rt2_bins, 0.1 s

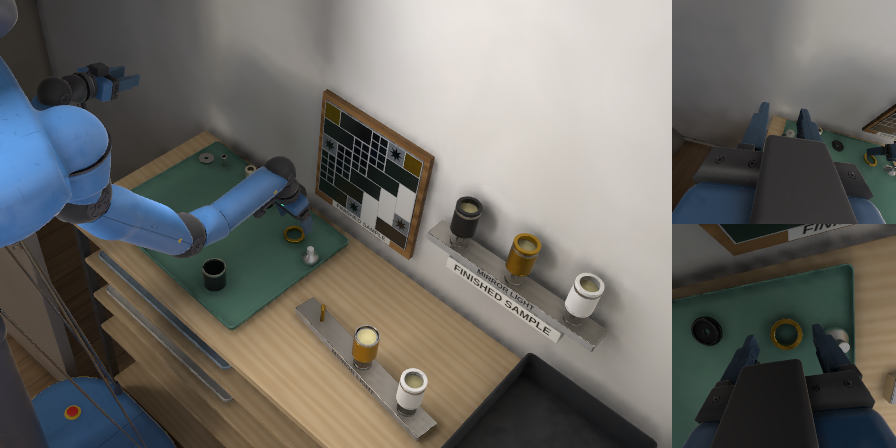R 678 -173 69, 29 0 -96, -1 -100 0, 78. L 518 273 360, 94 12 -32, 12 -99 0, 42. Base. Camera -368 -1125 1573, 54 42 -73, 68 -73 8

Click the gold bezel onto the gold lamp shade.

0 128 128 123 128 128 128 43 128 128 128 128 128 128 142 128 128 128
